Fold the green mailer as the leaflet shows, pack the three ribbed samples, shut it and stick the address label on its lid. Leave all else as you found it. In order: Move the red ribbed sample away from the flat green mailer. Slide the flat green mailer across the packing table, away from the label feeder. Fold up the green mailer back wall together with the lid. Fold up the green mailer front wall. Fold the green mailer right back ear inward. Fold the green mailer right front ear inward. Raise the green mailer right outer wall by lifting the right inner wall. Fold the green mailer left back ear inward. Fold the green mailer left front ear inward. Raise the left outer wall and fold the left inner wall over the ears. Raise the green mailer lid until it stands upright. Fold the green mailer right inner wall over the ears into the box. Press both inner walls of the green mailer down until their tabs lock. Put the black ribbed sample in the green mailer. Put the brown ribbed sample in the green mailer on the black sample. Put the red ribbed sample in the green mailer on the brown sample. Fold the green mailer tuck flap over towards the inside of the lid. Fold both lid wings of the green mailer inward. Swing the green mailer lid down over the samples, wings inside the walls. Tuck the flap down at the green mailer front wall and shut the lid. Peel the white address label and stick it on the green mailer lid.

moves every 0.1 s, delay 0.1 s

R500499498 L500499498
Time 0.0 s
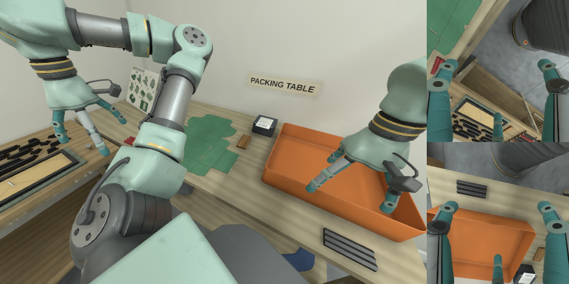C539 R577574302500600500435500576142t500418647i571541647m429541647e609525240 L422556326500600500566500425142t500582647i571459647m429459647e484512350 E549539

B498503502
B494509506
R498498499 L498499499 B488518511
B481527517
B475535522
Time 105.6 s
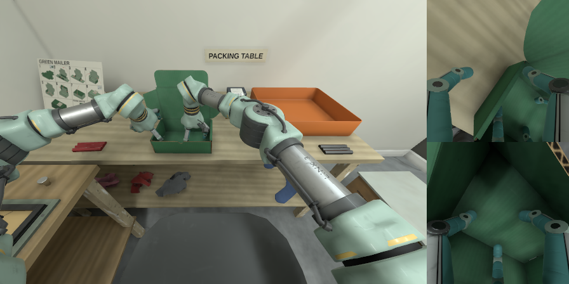C542 R476609378494599510401495483082t500451646i541524645m457524647e529551321 L432595376491582556533449580096t500556646i548472646m451472647e383551299 E500542

hold
Ri503501503
hold
L501500500
Ri504501504 L502502500499501500500
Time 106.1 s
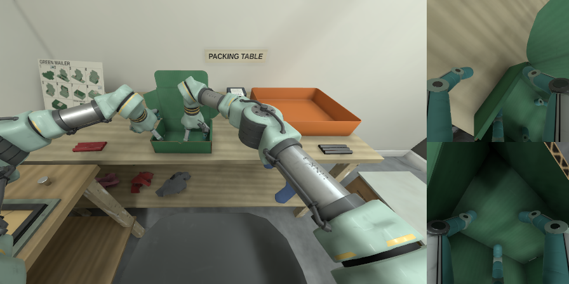C542 R476609378494599509402495483081t500451646i541524645m457524647e528551321 L432595376491583556532449580096t500556646i548472646m451472647e383551299 E500542

L502504500498501500500
Ri505501504 L502505500
Ri506502503 L501506500
Ri507502503 L501506500
Ri508503503 L500506500500501501500
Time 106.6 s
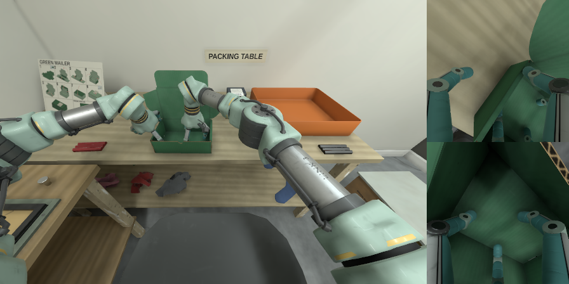C542 R476609377493599508402494483081t500450646i540524646m457524647e528551321 L432598376491584554533451581096t500556646i548472646m451472647e383552299 E500542

L498503500500503502500
Ri509503502 L497501501500505504500
L495500501500506504500
Ri510504502 L495500502500506504500t500499500
Ri510504502 L496500501
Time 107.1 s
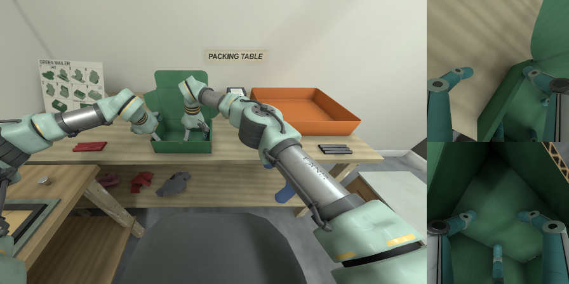C542 R476609378493599508402494484081t500450647i540524646m457524647e528551321 L431599377492583555540452578097t500557646i548472646m450473647e382552299 E500542

Ri511504502
Lt500498500m503498500
Ri512504502 Lm504498500
Lm505498500
Ri513504502
L499502500m506497500
Ri514505502 L499504500m507497500
L499507500500501502500
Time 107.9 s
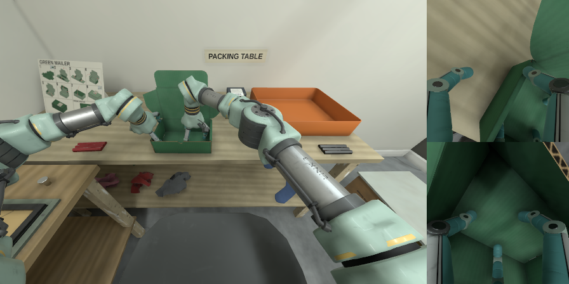C542 R475609378493599509401494484081t500451647i541524646m457524647e527551321 L430599377492583556541452577097t500557646i548472646m449473646e382552298 E500542

L498510500t500498501m508497501
R501511500i515505502 L498512500499501502500
L497514500t500497501
Ri516505501 L497514500t500496501m509496501
Lt500495501m510496500
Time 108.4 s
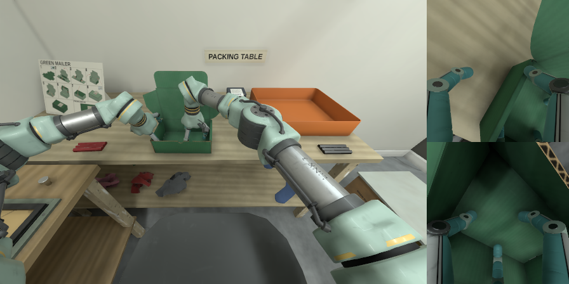C542 R475609378493599509402494484081t500451647i541524646m457524647e527551321 L430600378493581558542450576099t500559647i548472646m449473647e381554298 E500542

Ri517505501 Lt500494501m510495500
Lt500493501m511495500
Ri518505501 Lt500492501
Lm512494500
Rt500498500 L498510500t500491501
Ri519506501 L498502500
L499494500t500490500m513494499
Ri520506501 L500493500496501504500
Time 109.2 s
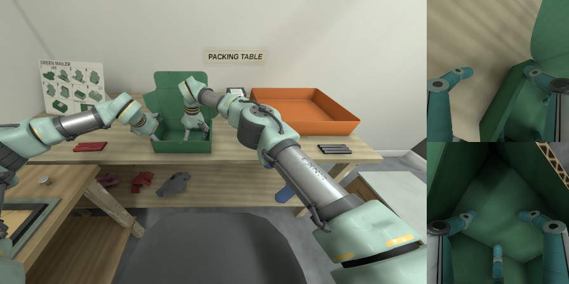C542 R475609378493599509401494484082t500451647i541524646m457524647e527551321 L430599377493581558541450576098t500558647i548472646m449472647e381553298 E500542

L500495500497502504500t500492500
L500500499m514497499
L499505498m515498499
L498508498t500497500m516499500
L498512498
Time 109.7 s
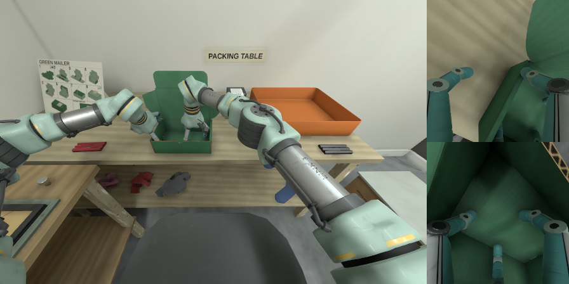C542 R475609378493599509401494484083t500451647i543524646m457524647e527551321 L431598377491582557543452576096t500553647i548472646m449469646e382552298 E500542

L497514498t500497500m516500500
Ri519506501 L497516499
L497516499t500496500m516499499
Ri520506501 L497515500m516498500
Lt500494501
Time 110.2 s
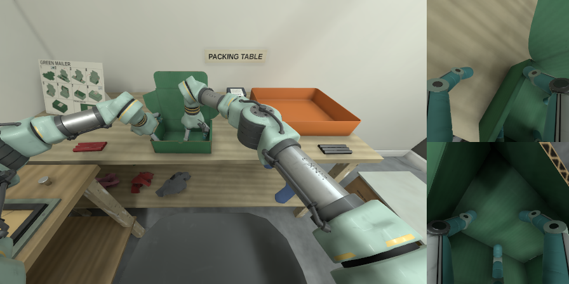C542 R475609378493599509402494484082t500451647i542525646m457524647e527551321 L431600378493581558542450576097t500558646i548472646m451473646e381554298 E500542

Lt500493501m516497500
hold
Ri521506501 Lt500492501
L498513499496499502500
L500513499496496500500t500491501
Ri522506500 L502513498496494499500
L504513498496493498500t500490501m515497500
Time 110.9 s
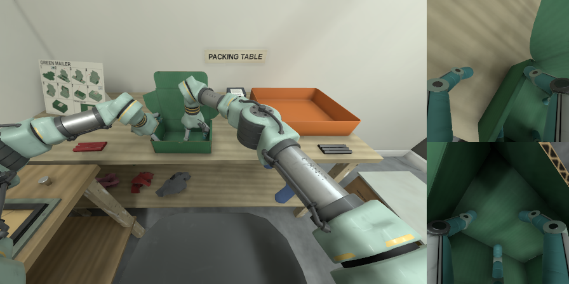C542 R475609379493599509402494484082t500451647i542525647m457524647e526551321 L431600377493581558538449577096t500558646i548472646m454471646e381555299 E500542

Ri522507500 L504513498496494499500
L503512498496496500500m510498500
Ri523507500 Lt500489501m508498500
Lm506498500
L500512499t500488501m504498500
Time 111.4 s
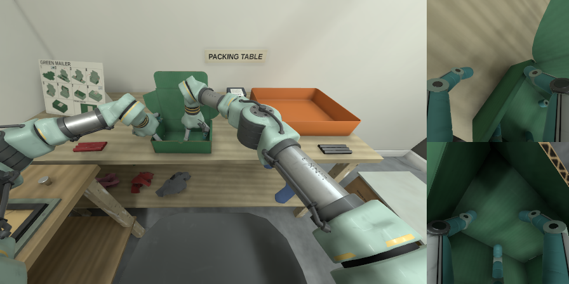C542 R476609378493599509401494484082t500451647i542524647m457524647e527551321 L432600377492581558531447579094t500558646i548472646m460469647e382555299 E500542

Lm502499500
L501512498495499501500t500488501m501499500
Ri523507500 L504514496495494497500t500488501m500500501
L507512495494490494500t500487501m498500500
Ri524507500 L507502495494491495500m495503500
L505488496493494497500t500485501m493503499
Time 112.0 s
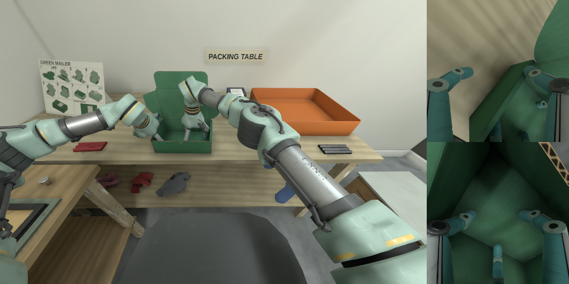C542 R476609378493599509401494484082t500450647i542524647m457524647e527551321 L434600376493582557522445581095t500559647i548472646m457469647e383556299 E500542

Ri524508499 L503472497490497500500m494503500
R501511498 L502456496486498500500t500487500
L501444495483499500500t500496500
Ri522508499 L501442494482499500500t500508500
L501458495486499500500t500511499
